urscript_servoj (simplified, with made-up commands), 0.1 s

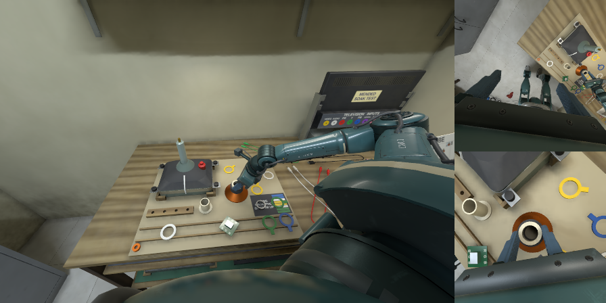R joints 82 79 -112 117 -115 38 16, 417 -321 77, 39 22 -89, 51 -86 1, 43. L joints 146 11 -138 48 -31 108 -158, 500 182 564, 0 0 -100, 0 -100 0, 110. Torso joints 423. Base. Head -34 39. Camera 100 -49 582, 64 -44 -62, -57 -82 0
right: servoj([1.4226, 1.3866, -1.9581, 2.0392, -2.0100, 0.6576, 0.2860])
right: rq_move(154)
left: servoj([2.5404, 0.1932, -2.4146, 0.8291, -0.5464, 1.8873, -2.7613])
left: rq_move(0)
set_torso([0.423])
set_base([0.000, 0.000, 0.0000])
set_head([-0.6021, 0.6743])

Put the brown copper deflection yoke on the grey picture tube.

right: servoj([1.4604, 1.4160, -1.9251, 2.0775, -1.9604, 0.7205, 0.2580])
right: rq_move(178)
left: servoj([2.5427, 0.1954, -2.4147, 0.8331, -0.5465, 1.8860, -2.7607])
set_base([0.000, 0.000, -0.0001])
set_head([-0.6008, 0.6743])
